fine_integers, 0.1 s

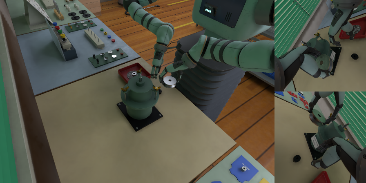R 317 -66 131, 0 0 -100, 86 50 0, 38, tips 13 14 105, 20 64 105, 5 65 105. L 337 51 184, 0 0 -100, -86 51 0, 51, tips 13 -9 105, 20 -72 105, 5 -72 105. Base. Camera 761 421 686, -38 -57 -73, -84 54 2
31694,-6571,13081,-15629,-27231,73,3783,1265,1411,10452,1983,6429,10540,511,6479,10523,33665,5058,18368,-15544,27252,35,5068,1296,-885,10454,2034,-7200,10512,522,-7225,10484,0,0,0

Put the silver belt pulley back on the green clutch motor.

30490,-5049,8249,-15162,-27518,-49,3750,1287,1432,10460,1981,6354,10491,513,6402,10477,36106,4032,22734,-15546,27252,46,3568,1496,-2985,10154,1931,-6120,10433,523,-6248,10321,0,-2,0
